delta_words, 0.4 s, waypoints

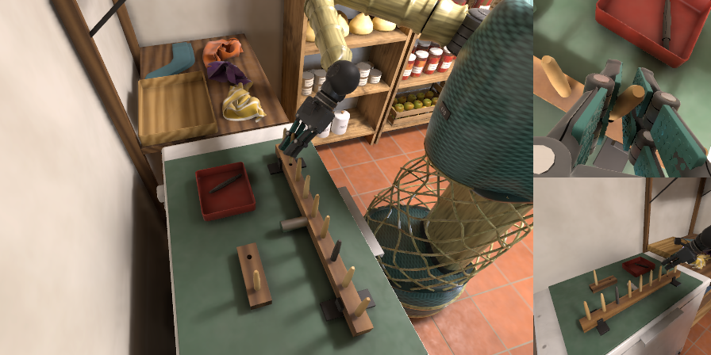R 61 600 622, -57 74 -35, -52 0 85, 13. Camera 731, -1 76 65, 100 1 0

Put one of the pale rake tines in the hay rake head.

R right 1 down 16 away 2 tipaway 0 close 13
